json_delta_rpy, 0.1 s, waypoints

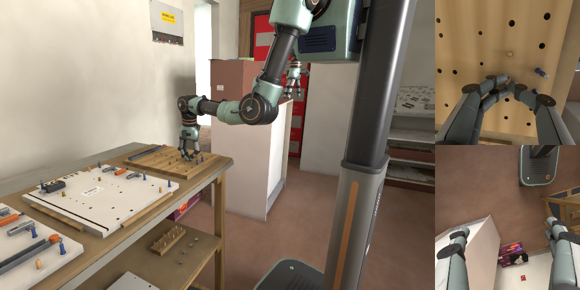R 351 -380 279, 0 0 -100, 0 100 0, 126, tips 0 -75 146, 12 74 147, -12 74 147. L 486 278 49, 11 -4 -99, -96 -26 -9, 0, tips 0 8 144, 12 -8 147, -12 -2 144. Base. Camera -255 897 393, 65 -70 -29, -73 -68 0

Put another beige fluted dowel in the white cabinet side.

{"right": {"position": {"x": 0.4, "y": -0.5, "z": 0.6}, "rotation": {"roll": 0.0, "pitch": -0.1, "yaw": 0.0}}, "left": {"position": {"x": 0.0, "y": 0.0, "z": 15.0}, "rotation": {"roll": 0.3, "pitch": 0.2, "yaw": 0.4}, "thumb": {"thumb_x": 0.0, "thumb_y": -4.0, "thumb_z": -1.5}, "index": {"index_x": 0.0, "index_y": 7.6, "index_z": -3.0}}}
